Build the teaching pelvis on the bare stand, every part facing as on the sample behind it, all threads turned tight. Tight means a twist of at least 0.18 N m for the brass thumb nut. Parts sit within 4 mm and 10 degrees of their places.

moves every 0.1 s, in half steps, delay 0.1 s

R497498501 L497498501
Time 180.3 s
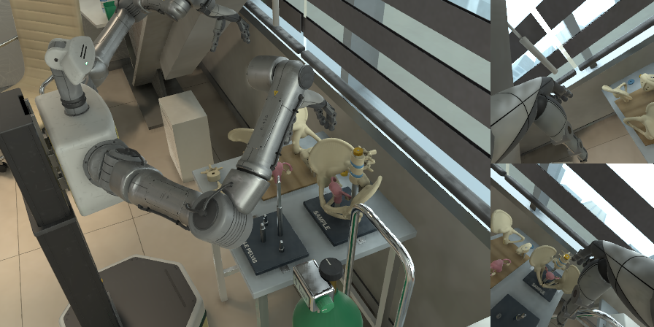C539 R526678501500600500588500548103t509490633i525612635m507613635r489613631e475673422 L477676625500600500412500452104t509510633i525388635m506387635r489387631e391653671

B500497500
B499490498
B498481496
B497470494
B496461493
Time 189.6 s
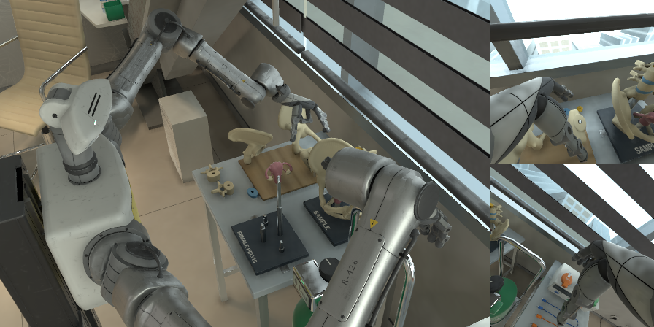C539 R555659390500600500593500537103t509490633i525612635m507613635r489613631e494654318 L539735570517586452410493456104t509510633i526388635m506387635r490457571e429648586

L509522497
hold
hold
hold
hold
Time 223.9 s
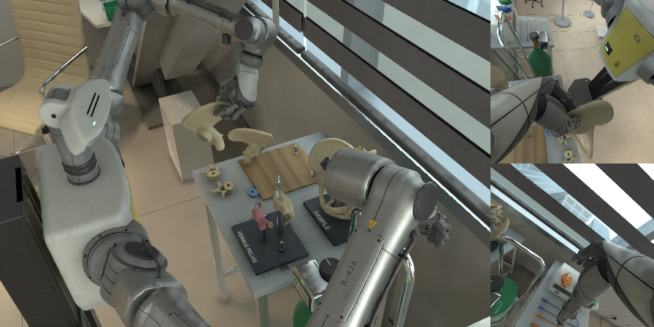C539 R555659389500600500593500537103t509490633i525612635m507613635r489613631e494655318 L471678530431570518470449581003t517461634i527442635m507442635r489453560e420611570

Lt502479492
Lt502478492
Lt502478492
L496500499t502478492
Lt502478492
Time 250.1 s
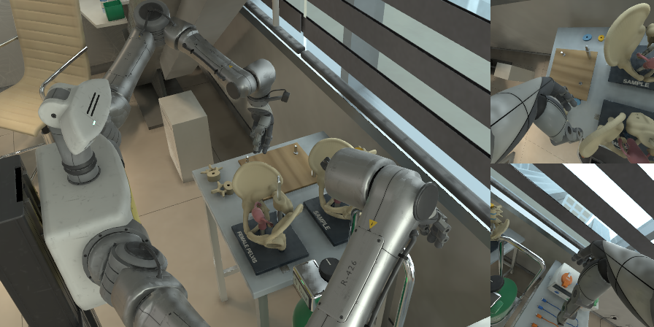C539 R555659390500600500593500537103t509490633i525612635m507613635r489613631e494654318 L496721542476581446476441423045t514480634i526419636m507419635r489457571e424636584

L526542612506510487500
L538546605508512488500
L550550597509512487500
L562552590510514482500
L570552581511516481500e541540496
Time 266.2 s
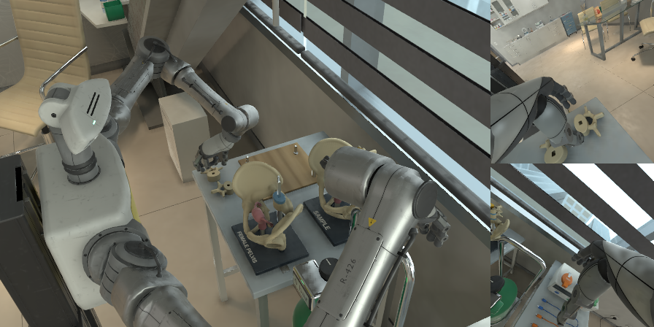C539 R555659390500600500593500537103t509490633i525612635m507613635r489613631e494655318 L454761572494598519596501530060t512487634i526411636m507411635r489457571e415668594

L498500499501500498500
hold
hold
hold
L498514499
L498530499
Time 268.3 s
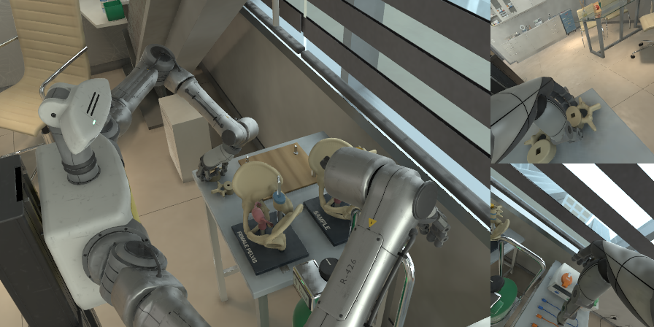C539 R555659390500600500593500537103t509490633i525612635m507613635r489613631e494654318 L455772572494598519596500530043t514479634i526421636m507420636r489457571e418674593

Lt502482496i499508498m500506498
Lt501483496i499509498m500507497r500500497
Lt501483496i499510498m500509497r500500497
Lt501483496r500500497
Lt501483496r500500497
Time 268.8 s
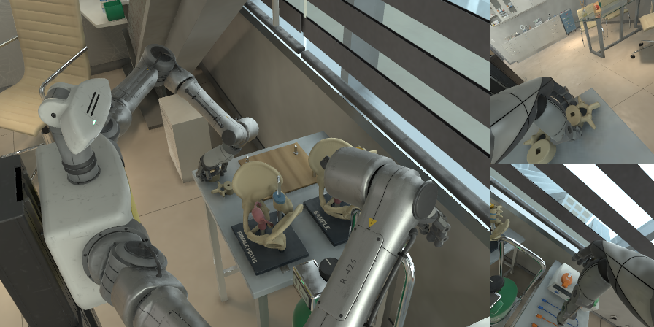C539 R555659390500600500593500537103t509490633i525612635m507613635r489613631e494654318 L455772572494598519596500530040t514477634i526421635m507420635r489457566e418674593

L497496501t501483496r500499497
L497486501t501483496r500499497
L501470498500502500500t501483496r500499497
L510454492500510500500t501483496r500499498
L521440483500518500500t501483496
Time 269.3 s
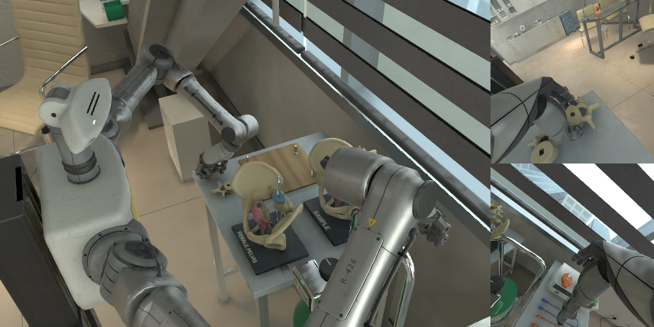C539 R554659390500600500593500537103t509490633i525612635m507613635r489613631e494654318 L455767572495598520596500527040t514476634i526421635m507420635r489455561e417671593

L536426469502530501500t501483496r500498499
L551414457503540499500t501483496
L559408448503544499500t501483496e559460477
L559406445502544501500t501483496e567442468
L558408443502542501500t501483496e575424457
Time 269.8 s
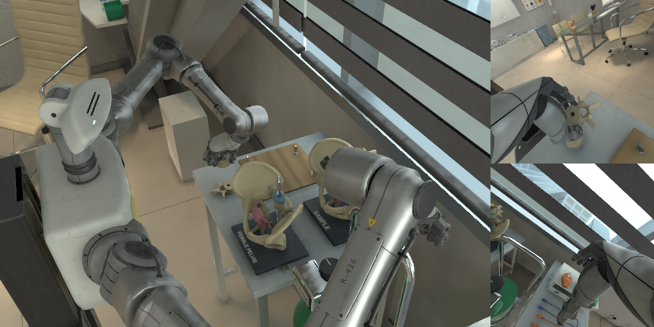C539 R555659390500600500593500537103t509490633i525612635m507613635r489613631e494655318 L468745561502598522600499494040t514476634i526421635m507420635r489453560e428661589

L558410440500542500500t501483496e575410447
L557412437500540500500t501483496e570406439
L558414433500540500500t501483496e566408431
L557418430500540500500t501483496e560420429
L555422426500540500500t501483496e554432430
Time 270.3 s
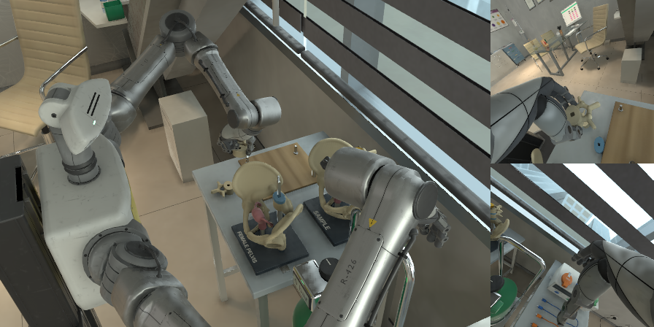C539 R555659390500600500593500537103t509490633i525612635m507613635r489613631e494655318 L484723544510597520591500458040t514476634i526421635m507420635r489453560e445638573

L553426422500542500500t501483496e550430423
L552432417501544498500t501483496e545438422
L550440411501546498500t501483496e544458428
L549448405498548499500t501483496e545476434
L547460399498550499500t501483496e545484434
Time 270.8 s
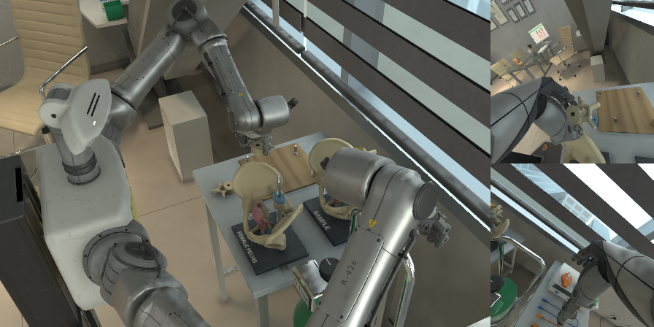C539 R555659389500600500593500537103t509490633i525612635m507613635r489613631e494655318 L497708524516597516571500429040t514476634i526421635m507420635r489453560e454625558

L542472398498550499500t501483496e545492434
L537486406498546499500t501483496e542500441
L529498421498540499500t501483496m500508498e535506451
L516510451497526498500t501483496
L507516478498514496500t501483496
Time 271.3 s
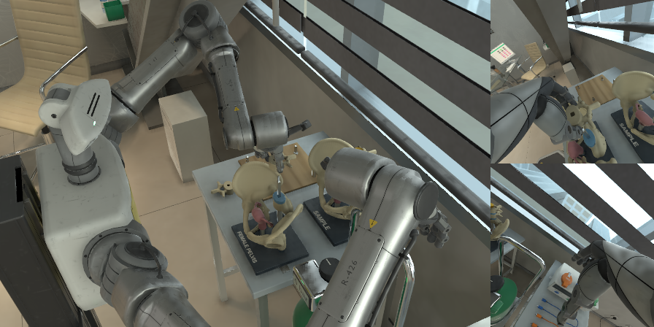C539 R555659389500600500593500537103t509490633i525612635m507613635r489613631e494655318 L507704499521597508537499407040t514476634i526421635m507420635r489453560e465623541

L501512496t501483496
Lt501483496
Lt500483496
Lt500483496
Lt500483496
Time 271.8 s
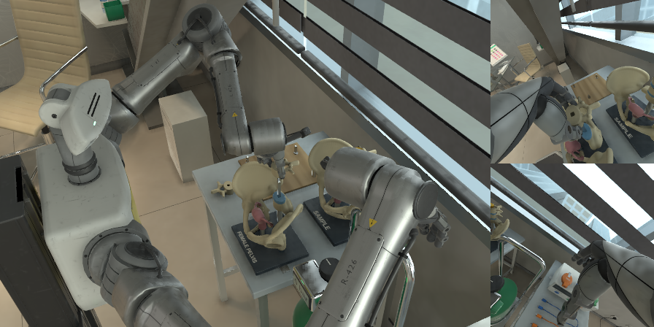C539 R555659390500600500593500537103t509490633i525612635m507613635r489613631e494655318 L508706499522597507535498406040t514476634i526421635m507420635r489453560e466624541

Lt500483496
Lt500483496
Lt500483496
Lt500483496
L498504503501500503500t500483496
L499510504499500504500t500483496
L499512504499500504500t500483496
L499512502t500483496
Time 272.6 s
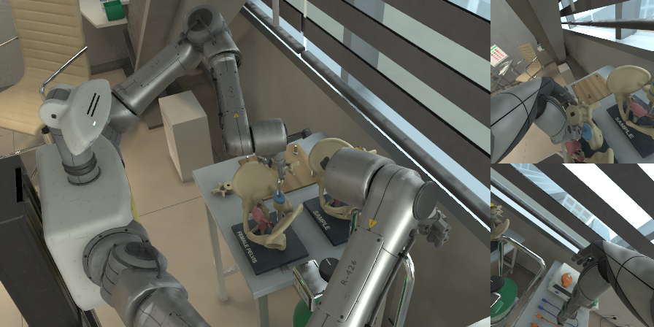C539 R555659390500600500593500537103t509490633i525612635m507613635r489613631e494655318 L508707499520598506535499406040t514476634i526421635m507420635r489453560e467626541

L497512501t500483496
L497512501t500483496
L496508502t500483496
Lt500483496
Lt500483496
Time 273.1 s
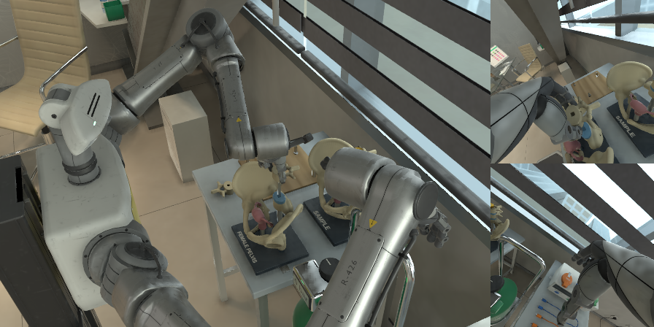C539 R555659390500600500593500537103t509490633i525612635m507613635r489613631e494655318 L508710499520598507535499406040t514476634i526421635m507420635r489453560e468628541

Lt500483496
Lt500483496
Lt500483496
L497500501t500483496
L497508501t500483496
L497518501t500483496
L496524502t500483496
L496528502t500483496
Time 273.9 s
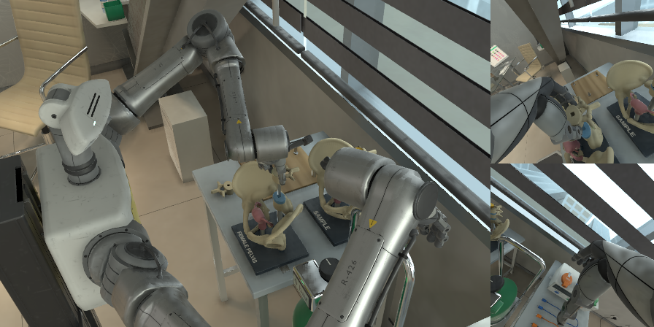C539 R555659390500600500593500537103t509490633i525612635m507613635r489613631e494655318 L508713499520598506535499406040t514476634i526421635m507420635r489453560e469630541

L497536501t500483496
L497546501t500482496i498509499
L497550501t500482496e519530493
L497546501t500482496
L497534501t500482496
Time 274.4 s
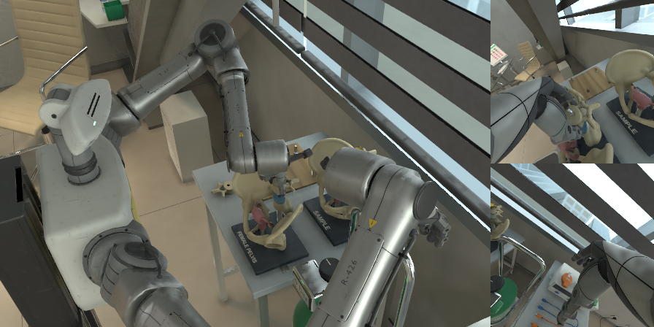C539 R555659390500600500593500537103t509490633i525612635m507613635r489613631e494654318 L508724499520598507535499406040t514477634i526421636m506420635r489453560e473636540

L496522502t500483496
Lt500483496
Lt500482496
L497500501t500482496
Lt500482496
Lt500482496
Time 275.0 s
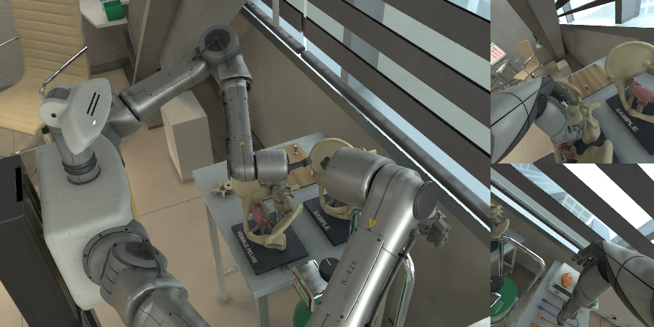C539 R555659390500600500593500537103t509490633i525612635m507613635r489613631e494654318 L508728499520598507535499406040t514477634i526422636m506420635r489453560e474639540

Lt500482496
Lt500487498i499507499m500506499
Lt500496500i500502500m500502500
Lt500501500i500499500m500499500
hold
Li500499500m500499500
Lt500501500i500499500m500499500
Lt500503500i500497500m500497500
Lt499507500i499492500m500493500r500501503
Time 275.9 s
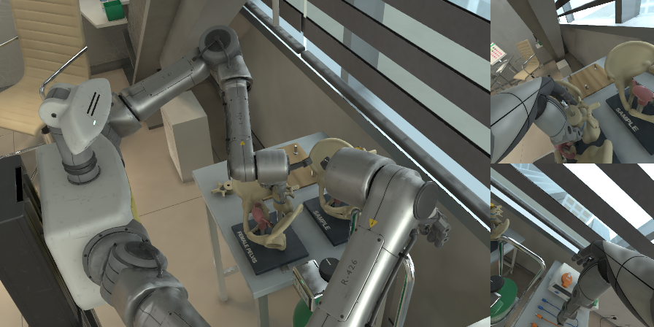C539 R555659390500600500593500537103t509490633i525612635m507613635r489613631e494654318 L508728499520598506535499406046t514480634i526419636m506417635r489453560e474639540

Lr500501506
Li500496500m500497500r500501506
Lr500501506
Lr500502504
Lr500502504
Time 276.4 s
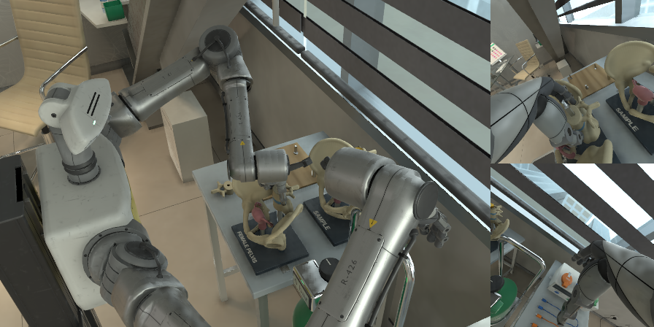C539 R555659390500600500593500537103t509490633i525612635m507613635r489613631e494654318 L508728499520598506535499406058t513486634i526412636m506412635r489456569e474639540

Lr500501502
hold
hold
L481486497
L463472490500498500500t500501500
L454462486500496500500
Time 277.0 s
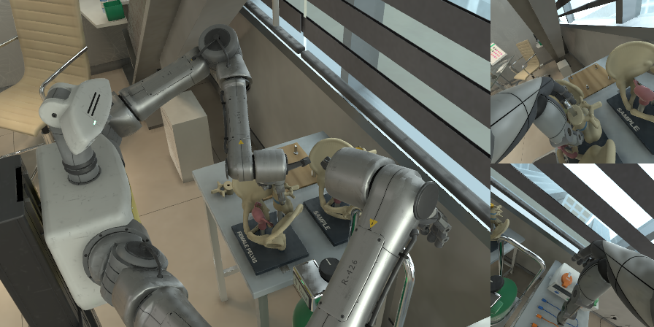C539 R555659390500600500593500537103t509490633i525612635m507613635r489613631e494654318 L506727499520598507535499406058t513486634i526412636m506412635r489457571e474638540

L453460490500490500500
L461458512501470503500
L468456536501450503500e474468516
L469456561501434503500e462468535
L462460578499428502500e454474551
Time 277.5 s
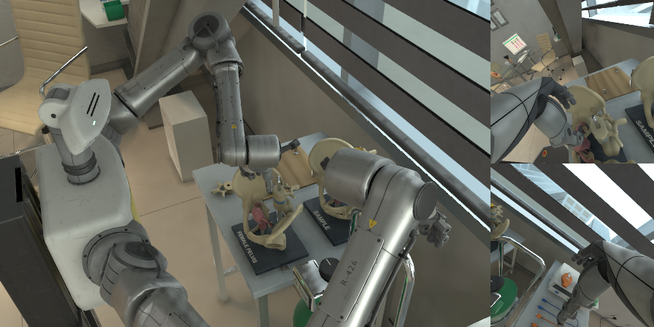C539 R555659389500600500593500537103t509490633i525612635m507613635r489613631e494655318 L495715503516598513562500422059t512487634i526412636m506412635r489457571e467628544

L459470593499424502500e444484568
L457482603497424501500e437494576
L461504611497426501500e435510582
L469524614497428501500e438526581
L480550607496428499500e450540570
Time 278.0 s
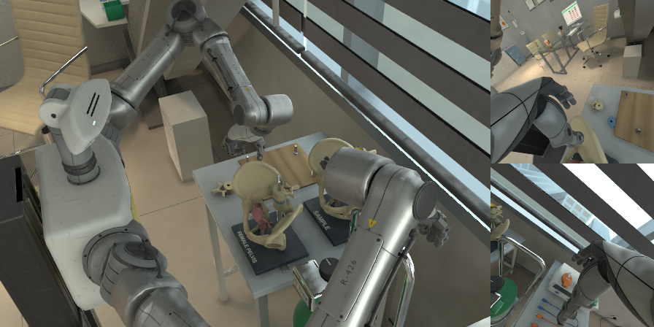C539 R554659390500600500593500537103t509490633i525612635m507613635r489613631e494654318 L486713529506598517597498476059t512487634i526412636m506412635r489457571e450627564

L492570594494426498500e462550559
L500580572494426498500e478556548
L506582552495426497500e486558539
L505578535493426496500e488556533
L505572525493426493500e482548531
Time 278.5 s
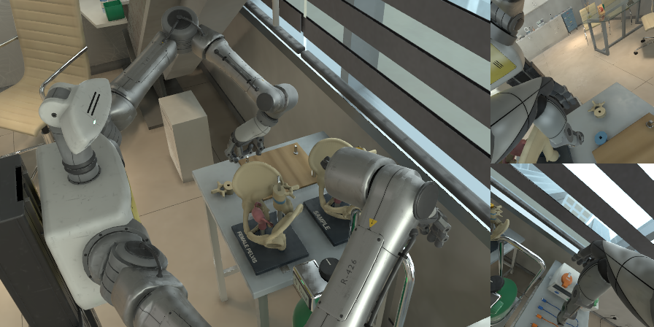C539 R555659390500600500593500537103t509490633i525612635m507613635r489613631e494654318 L486733546497599513591497541059t512487634i526412636m506412635r489457571e443641576

L504566519493428493500e478542529
L502562516493428493500e473540530
L502558511492426494500e467540531
L502556508492426494500e461532529
L500554507493426493500e459530528
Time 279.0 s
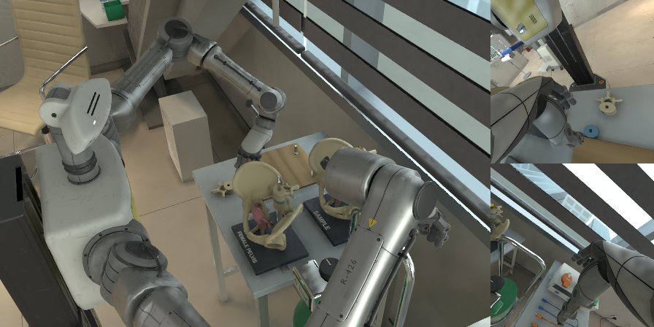C539 R555659390500600500593500537103t509490633i525612635m507613635r489613631e494654318 L487750550495600504546498589059t512487634i526412636m506412635r489457571e435650584

L498550506493426493500e456522526
L499548502493426493500e455518523
L497546501496428492500
L496540499497438493500e454524522
L498532499496448495500e462520518
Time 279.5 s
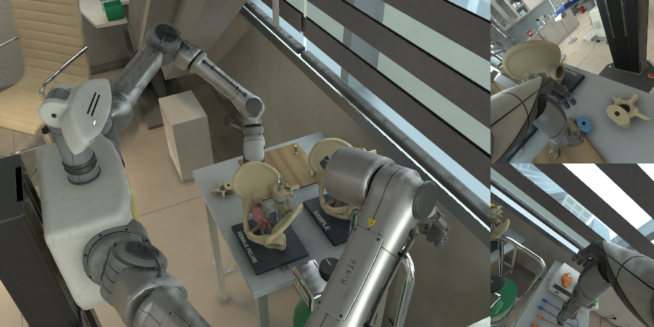C539 R555659390500600500593500537103t509490633i525612635m507613635r489613631e494655318 L487763551499600499485501599059t512487634i526412636m506412635r489457571e424655589

L499522497498464496500e479514510
L499510497499480497500e492508504
L498504496499492497500e496504502
hold
hold
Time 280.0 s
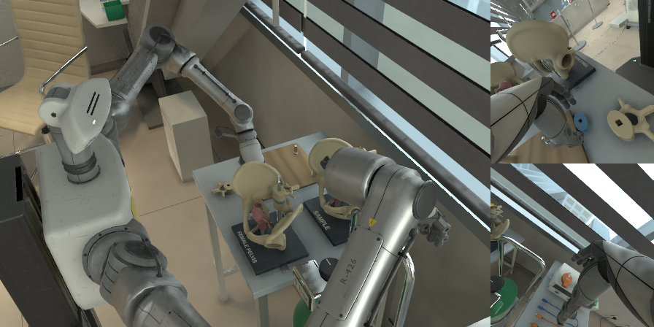C539 R555659390500600500593500537103t509490633i525612635m507613635r489613631e494654318 L488766550501600497467503594059t512487634i526412636m506412635r489457571e421657591

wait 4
L498498499
hold
L498498499
hold
hold
L498510499500498500500
L498522499500496500500
L498528499
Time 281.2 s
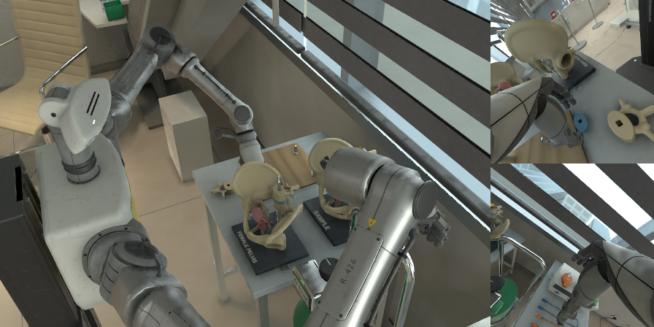C539 R555659390500600500593500537103t509490633i525612635m507613635r489613631e494654318 L488768550501600497466503594059t512487634i526412636m506412635r489457571e421658591

L498526499
L498520499
L498514499
L497508501
hold
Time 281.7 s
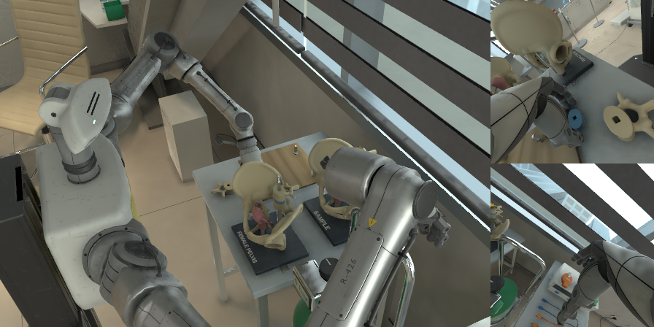C539 R555659390500600500593500537103t509490633i525612635m507613635r489613631e494654318 L488773550501600497466503594059t512487634i526412636m506412635r489457571e423661591

hold
Lt500498500i500502499m500501500
Lt501495500i500505499m500505500
Lt501492500i500508500m500508500
L498500499t502489500i500510500m500510500
Lt502489500i500504500m500505500
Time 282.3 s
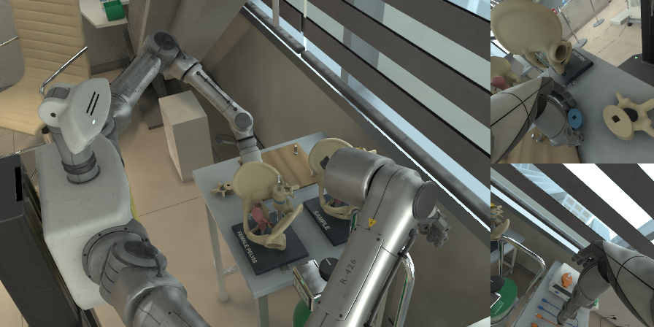C539 R555659390500600500593500537103t509490633i525612635m507613635r489613631e494654318 L488773550501600498466502594048t513483634i526419635m506418635r489457571e423661591

Lt501496500i500504500m500505500
Li500501500m500502500
Lt500492498i499504499m500505498r500500498
Lt501485497i499506498m500507497r500500497
Lt501485497i499506499r500500497
Lt501484497i499507499m500508498r500500497
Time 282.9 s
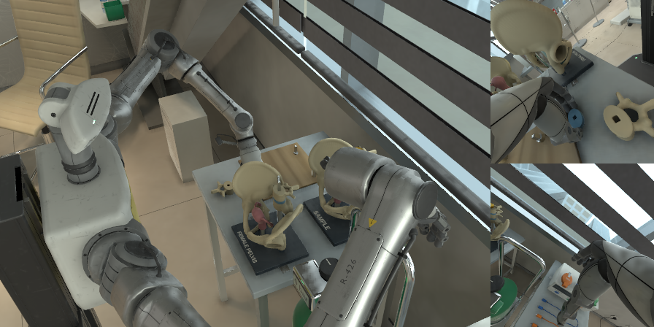C539 R555659390500600500593500537103t509490633i525612635m507613635r489613631e494654318 L488773550501600498466502594040t514479634i525424635m506422635r489457569e423661591

Lt501484497r500500497
Lt501485497r500500497
Lt501485497r500499497
Lt501485497r500499497
L498498499t500485497r500499497
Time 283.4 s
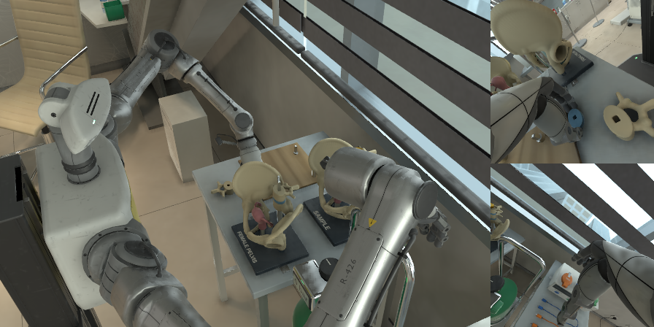C539 R555659390500600500593500537103t509490633i525612635m507613635r489613631e494654318 L488773550501600498466502594039t514479634i525425635m506423635r489456564e423661591

L498486499t500485497
L498470499t500484497r500499498e497480498
L498442499500502500500t500485497e489464498
L498418499500506500500t500485497r500498499e482456498
L504392498500508500500t500485497e476446496
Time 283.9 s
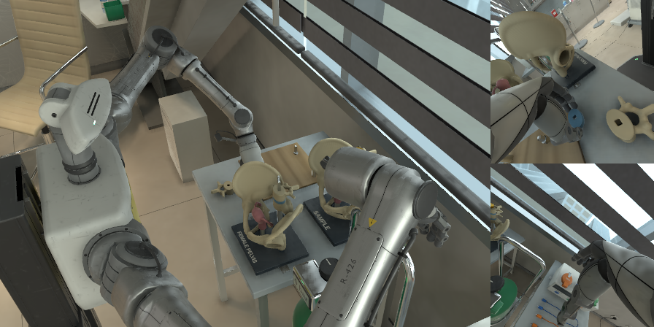C539 R555659390500600500593500537103t509490633i525612635m507613635r489613631e494654318 L488765550501600498467503594039t514479634i525425635m506422635r489454560e420654591

L511380495499510502500t500485497e478444493
L520374492499510502500t500485497e485446490
L527376485499508502500t500485497e497452486
L538380475500508500500t500485497e510454482
L543388464500508500500t500485497e526460479
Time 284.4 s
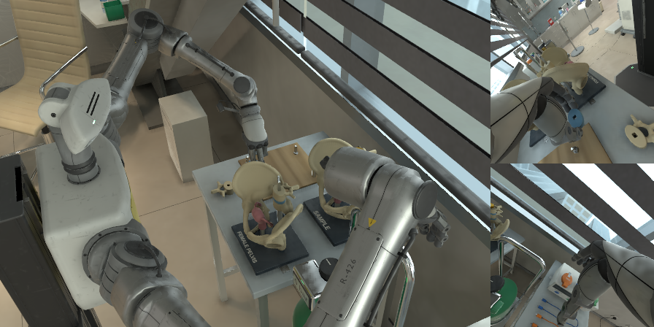C539 R555659390500600500593500537103t509490633i525612635m507613635r489613631e494655318 L493735548501600497474503596039t514478634i525425635m506422635r489453560e416640588

L547396445500508500500t500485497e540460474
L546408428499506502500t500485497
L540422409499506502500t500485497e550480473
L532434396500504500500t499485497
L521452386500504500500t499485497
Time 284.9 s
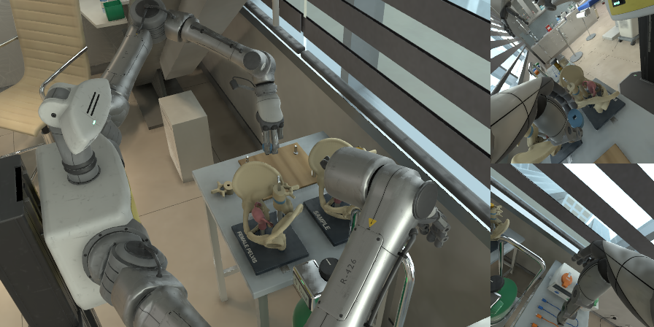C539 R555659390500600500593500537103t509490633i525612635m507613635r489613631e494655318 L504711530500600497480502598039t514478634i525425635m506422635r489453560e426632581

L515464382498504499500t499485497e557468459
L511480384498504499500t499485497i500506499e556470456
L507492396t499485497e555486462
L502508429t499485497e540508481
L499516466t499485497e525520495
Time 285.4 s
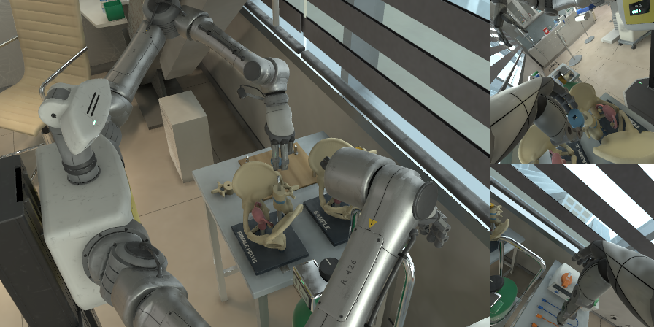C539 R555659389500600500593500537103t509490633i525612635m507613635r489613631e494654318 L508705501500600498483502598039t514478634i526425635m506422635r489453560e438626572

L497514491t499485497
Lt499485497
Lt499485497
Lt499485497
Lt499485497
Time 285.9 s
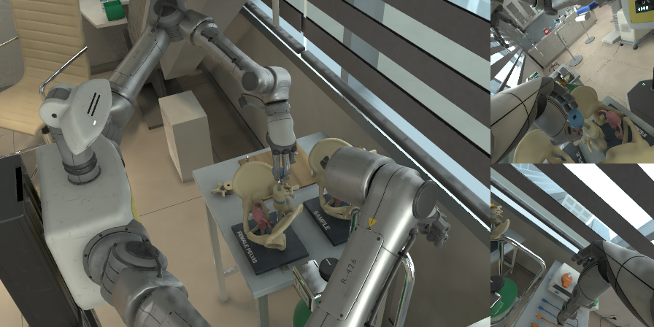C539 R555659390500600500593500537103t509490633i525612635m507613635r489613631e494655318 L508707499500600497482503598039t514478634i526425635m506422635r489453560e439628572

Lt499485497
L498500503t499485497
Lt499485497
Lt499485497
Lt499485497
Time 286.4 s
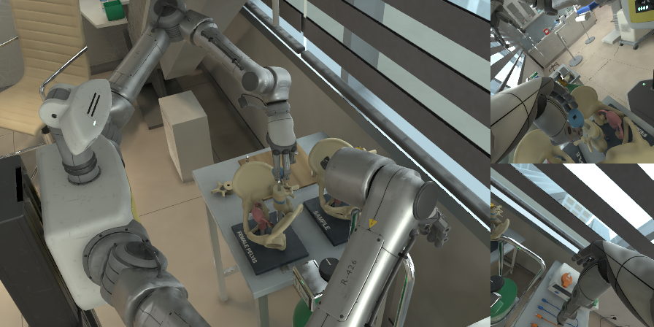C539 R555659390500600500593500537103t509490633i525612635m507613635r489613631e494655318 L508708499500600497482503598039t514478634i526425635m506422635r489453560e439628572

Lt499485497
L496498502t499485497
Lt499485497
Lt499485497
Lt499485497
Lt499485497
L496502502t499485498
L495506504497500501500t499485498
L495510504494500501500t499485497
L498510503t499485497
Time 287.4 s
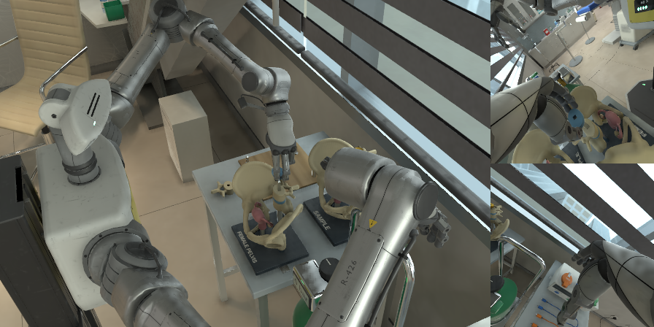C539 R555659390500600500593500537103t509490633i525612635m507613635r489613631e494655318 L508708499500600496483504598039t514478634i526425635m506422635r489453560e439629573

L498512503t499485497
L497512501t499485497
L496510499t499485497
Lt499485497
Lt499485497
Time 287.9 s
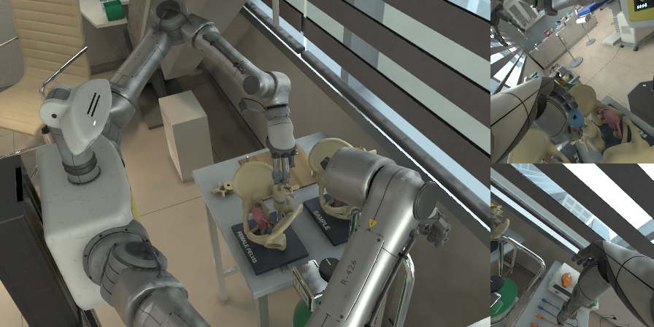C539 R555659390500600500593500537103t509490633i525612635m507613635r489613631e494655318 L508711500499600495483505598039t514478634i526425635m506422635r489453560e440631574

Lt499485497
Lt499485497
Lt499485497
Lt499485497
L497504501t499485497
L497512501t499485497
L497520501t499485497
L496524502t499485497
L496530502t499485497e514510497
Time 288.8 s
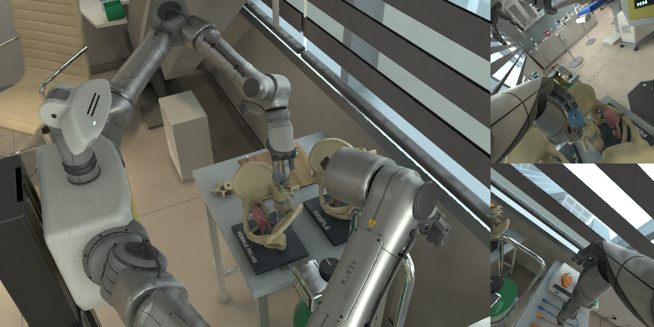C539 R555659390500600500593500537103t509490633i525612635m507613635r489613631e494655318 L508715499499600495482505598039t514478634i526425635m506422635r489453560e441633574

L497536501t499485497
L497536501t499485497
L497526501t499485497
L497514501t499485497
Lt499485497
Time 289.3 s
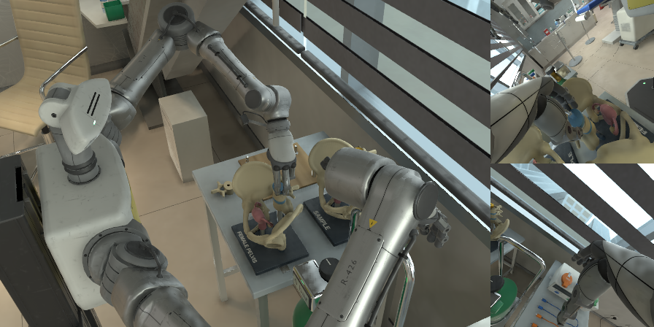C539 R555659390500600500593500537103t509490633i525612635m507613635r489613631e494654318 L508722500499600495483505598039t514478634i526425635m506422635r489453560e443635574

Lt498485497
Lt498485497
Lt498485497
Lt498485497
Lt498485497
Lt499493499i499503499m500504499
Lt500499500i500500501m500501500
Lt500501500i500499500m500499500
hold
L496500502t500501500i500499500m500499500
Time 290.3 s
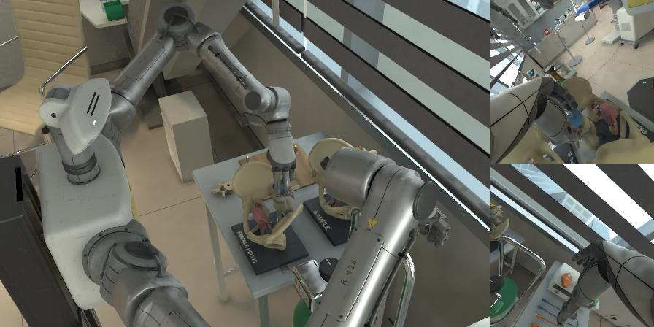C539 R555659390500600500593500537103t509490633i525612635m507613635r489613631e494654318 L508723499499600495483505598042t514480634i526423635m506421635r489453560e443636574

Li500499500m500499500
Lt499504500i500495500m500495500
Lt499507500i500490500m500491500r500502505
Lt499505500m500494500
Lt500502500i499495500r500501506
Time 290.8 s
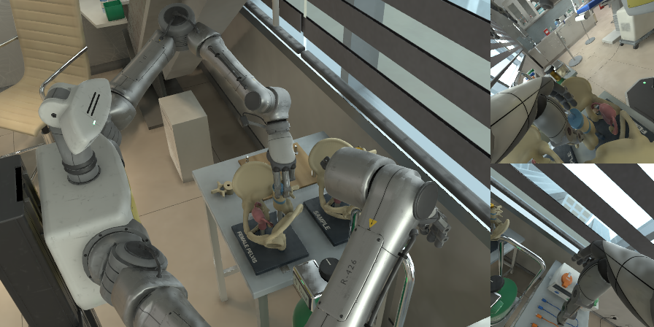C539 R555659390500600500593500537103t509490633i525612635m507613635r489613631e494654318 L508723500499600495482505598055t513485634i526415636m506413635r489455563e443636574

Lr500501506
Lr500501505
Lr500501503
Lr500501502
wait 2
L514486505
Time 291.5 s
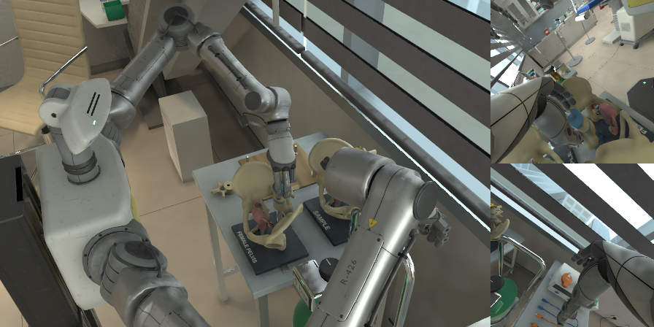C539 R555659390500600500593500537103t509490633i525612635m507613635r489613631e494654318 L508723500499600495482505598058t513486634i525413636m506413635r489457571e443636574

L532474507t500501500i500498500m500498500
L542466514
L539470524e512506493
L527484557498498499500t500501500e495516511
L513502588496496499500e474532531
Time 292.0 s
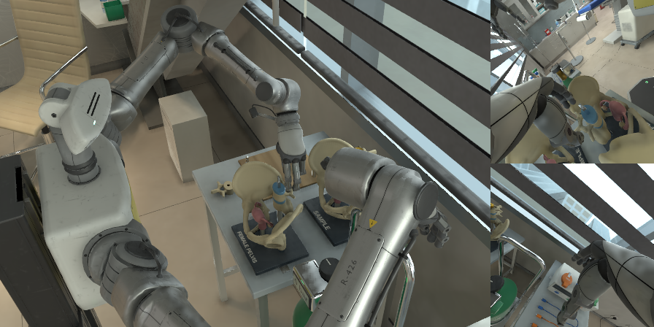C539 R555659390500600500593500537103t509490633i525612635m507613635r489613631e494654318 L517717503499600495483505598060t512487634i526411636m506411635r489457572e445638574

L500522611493496500500e465546541
L494536616494498498500e466552540
L484546613494498498500e464548536
L473552605496496499500
L455556595497496501500
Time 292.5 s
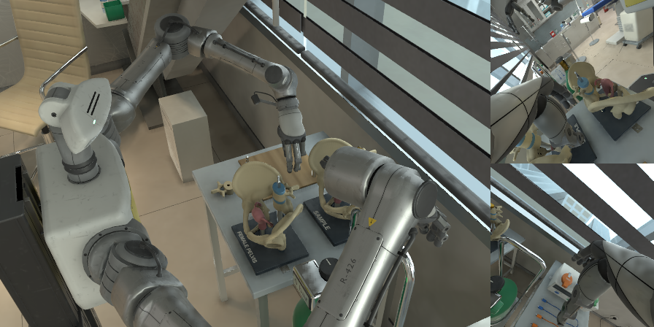C539 R555659390500600500593500537103t509490633i525612635m507613635r489613631e494655318 L516725531500599489480511597061t512487634i526411636m506411635r489457572e434649584

L441558588500496500500e447534532
L425558575500496500500e442522528
L414556563502496501500
L404554546504496501500
L398552537506496502500
